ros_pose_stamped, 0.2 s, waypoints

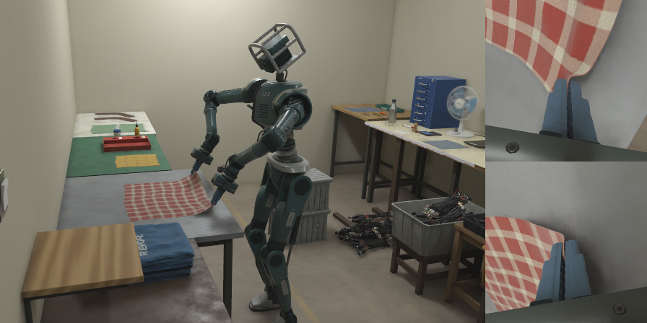R 414 -217 853, 50 1 -87, -87 1 -50, 2. L 413 223 854, 51 0 -86, -86 2 -51, 2. Base. Camera 899 2104 1639, -30 -91 -29, -95 30 2
right_pose: {position: {x: 0.4140, y: -0.2172, z: 0.8532}, orientation: {x: -0.682, y: 0.684, z: -0.179, w: 0.187}}
right_gripper: {position: 0.0020}
left_pose: {position: {x: 0.4127, y: 0.2225, z: 0.8541}, orientation: {x: -0.676, y: 0.689, z: -0.184, w: 0.187}}
left_gripper: {position: 0.0019}
base: {forward: 0.0000, left: 0.0000, turn_left: 0.000}

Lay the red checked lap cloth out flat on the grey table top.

right_pose: {position: {x: 0.3953, y: -0.2168, z: 0.8364}, orientation: {x: -0.684, y: 0.687, z: -0.170, w: 0.178}}
right_gripper: {position: 0.0000}
left_pose: {position: {x: 0.3940, y: 0.2229, z: 0.8372}, orientation: {x: -0.679, y: 0.691, z: -0.178, w: 0.176}}
left_gripper: {position: 0.0001}
